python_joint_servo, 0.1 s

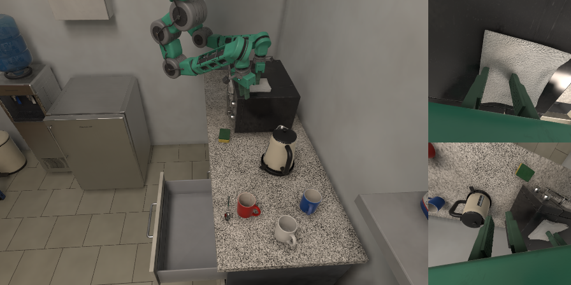R joints 36 -54 55 121 124 157 51, 243 -356 1294, 17 10 -98, -52 85 0, 24. L joints -34 -17 53 68 132 131 -15, 375 -21 1176, 0 0 -100, -3 -100 0, 42. Torso joints 642. Base. Camera 29 -1355 1953, 5 73 -69, 100 -6 1
right.servo_j([0.623, -0.949, 0.952, 2.110, 2.166, 2.737, 0.884])
right.gripper.move(0.024)
left.servo_j([-0.600, -0.293, 0.932, 1.179, 2.309, 2.289, -0.260])
left.gripper.move(0.042)
torso.move(0.642)
base.move(0.000, 0.000, 0.000)

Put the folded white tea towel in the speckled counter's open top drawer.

right.servo_j([0.623, -0.950, 0.953, 2.110, 2.165, 2.738, 0.883])
left.servo_j([-0.601, -0.290, 0.921, 1.178, 2.319, 2.274, -0.250])
